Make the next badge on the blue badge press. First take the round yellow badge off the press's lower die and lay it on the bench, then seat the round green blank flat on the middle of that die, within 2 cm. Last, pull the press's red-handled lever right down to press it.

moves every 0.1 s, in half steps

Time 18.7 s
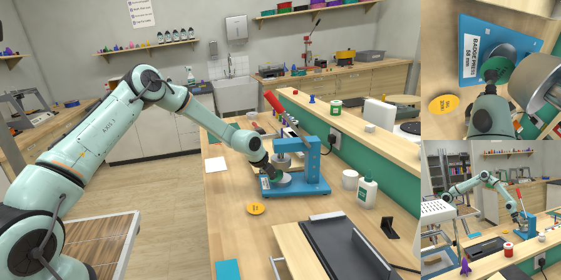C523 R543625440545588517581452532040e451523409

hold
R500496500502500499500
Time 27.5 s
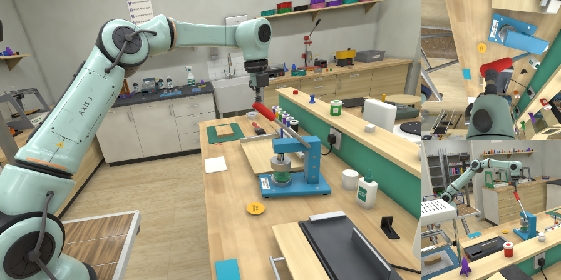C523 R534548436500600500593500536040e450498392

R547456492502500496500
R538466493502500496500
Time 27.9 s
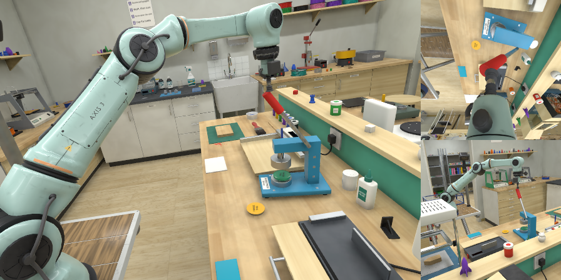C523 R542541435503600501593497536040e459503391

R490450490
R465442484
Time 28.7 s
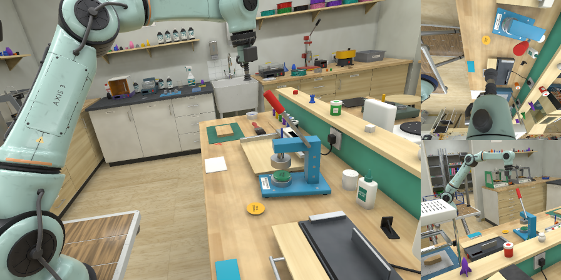C523 R524530428503600501593497536040e441485383

hold
hold
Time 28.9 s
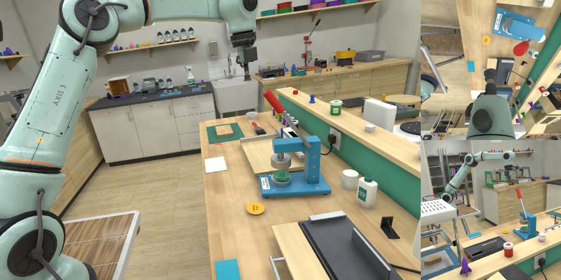C523 R524530428503600501593497536040e441485383

hold
hold
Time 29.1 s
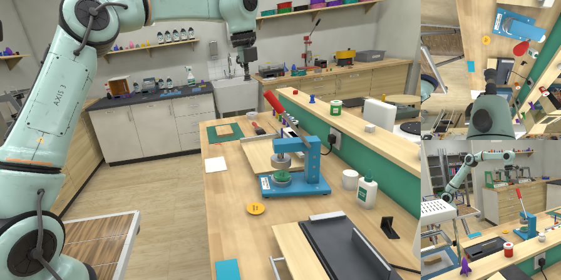C523 R524530428503600501593497536040e441485383

hold
hold
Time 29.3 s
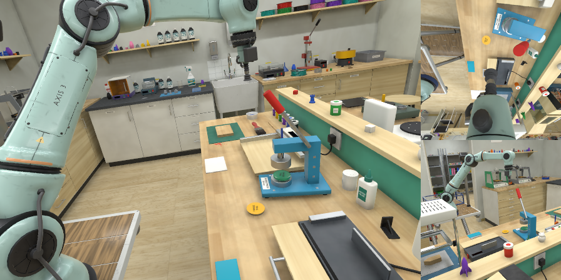C523 R524530428503600501593497536040e441485383

hold
hold
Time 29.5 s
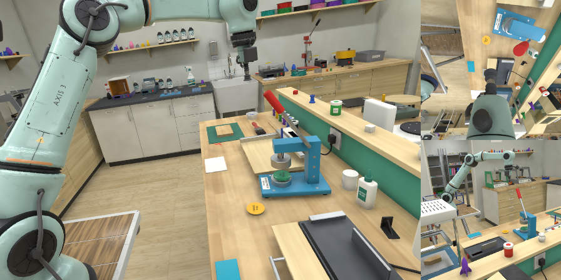C523 R524530428503600501593497536040e441485383

done
